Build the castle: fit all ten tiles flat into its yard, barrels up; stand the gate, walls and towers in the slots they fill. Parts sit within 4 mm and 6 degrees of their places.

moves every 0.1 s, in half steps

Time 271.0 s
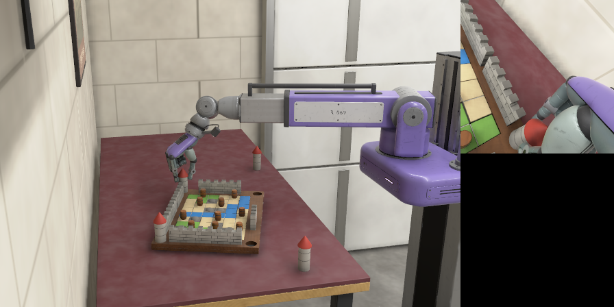C518 R467652649506600503409506459012t516522622i516566623m507533572r492529566l483531558e513600659

Rt500493499i500511500m500500506r500500504l500499504
Rt499495499m500500507r500500506l500501508
Rt500499500i500506500m499503510r499502509l499500506
Rt499501500l500501504
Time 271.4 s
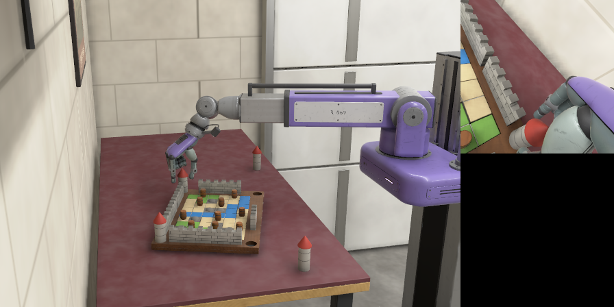C518 R467652649506600503409506459022t515517622i516576623m507533579r492529573l483531564e513600659

Rt500502500m500503506r499502505l500500502
Rl500502506
R500496500t500501500m500501503
R500488500
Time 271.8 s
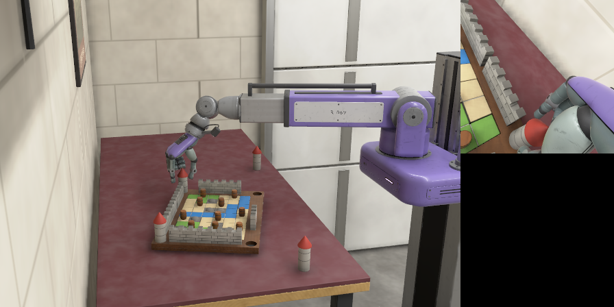C518 R467652649506600503409506459022t515519622i515576623m507536585r491531578l482532569e513599659

R502476500
R501458502
R501446502l500500501
R502444500
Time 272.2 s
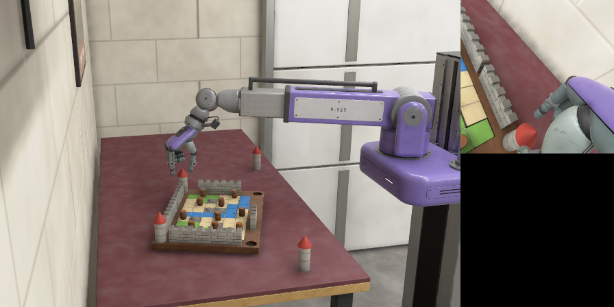C518 R467646649506600503409506459022t515519622i515576623m506536586r491532578l482532570e513593659

R502450500
R500468500
hold
hold
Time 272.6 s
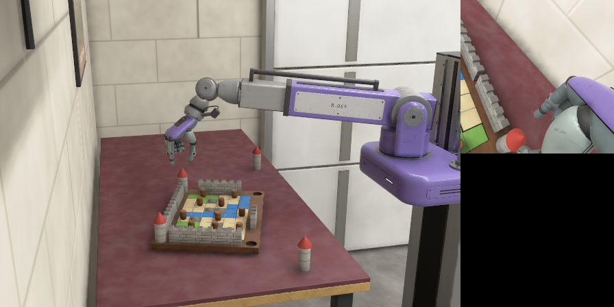C518 R467638649506600503409506459022t515519622i515576623m506536586r491532578l482532570e513588659

hold
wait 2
B495506500
B486517500
B477529500
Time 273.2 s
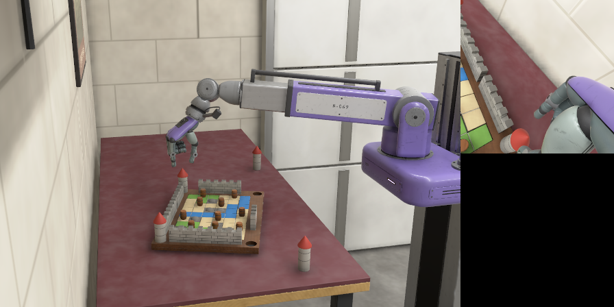C518 R468638648506600502409506459022t515519622i515576623m506536586r491532578l482532570e516588657

B469537500
B465541500
B465542500
B469539500
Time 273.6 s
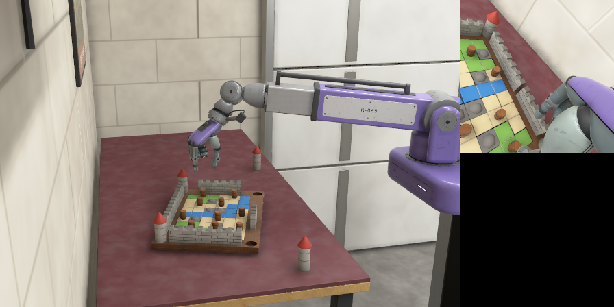C518 R488638633506600503409506459022t515519622i515576623m506536586r491532578l482532570e533588644

B474532500
B482521500
B492509500
hold
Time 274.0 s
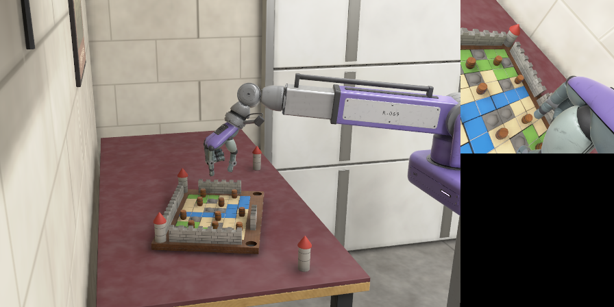C518 R498637625505600503409506459022t515519622i515576623m506536586r491532578l482532570e543588636

hold
hold
hold
hold
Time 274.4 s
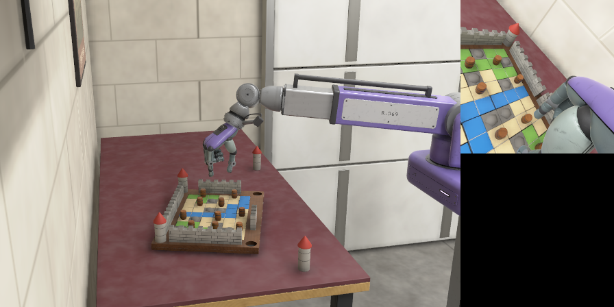C518 R497638625506600503409506459022t515519622i515576623m506536586r491532578l482532570e543588636

hold
R504498491500504500500
R509496480500508500500
R517496463500516502500
R525496448500522502500
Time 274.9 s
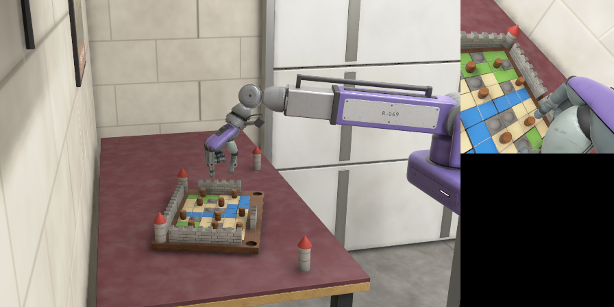C518 R499638621506600502407506464022t515519622i515576623m506536586r491532578l482532570e545588632

R534494424500528502500
R541492407500532502500
R547492398500532502500
R548494400500530502500
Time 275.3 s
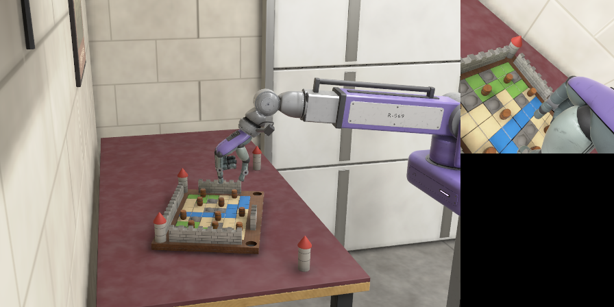C518 R505637606505600501402505482022t515519622i515576623m506536586r491532578l482532570e556587613

R550494401500528502500
R552496401500526502500
R554496404500526502500
R557496407500526502500
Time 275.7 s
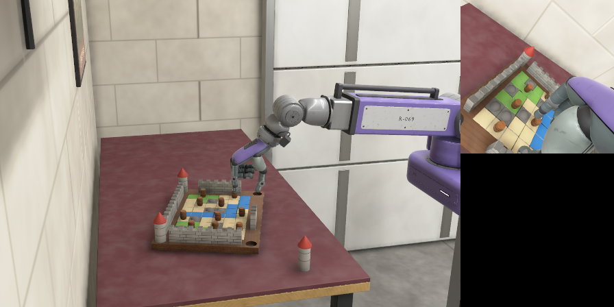C518 R516636583503600500400503504022t515519622i515576623m506536586r491531578l482532570e567587593

R561498408500526502500
R561498408500526502500
R565500408498528500500
R566502411498528500500
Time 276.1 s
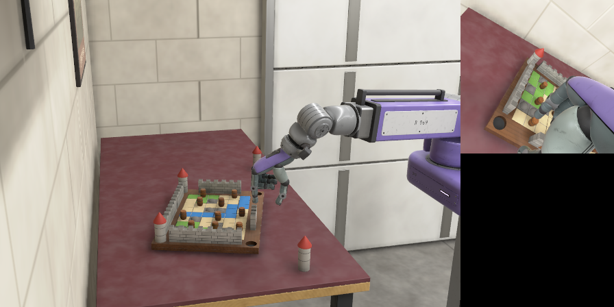C518 R529636564501600500403501523022t515519622i515576623m506536586r491531578l482532570e578588574

R566504413500528500500
R565508415500528500500
R561512424500530500500
R554516437500528500500
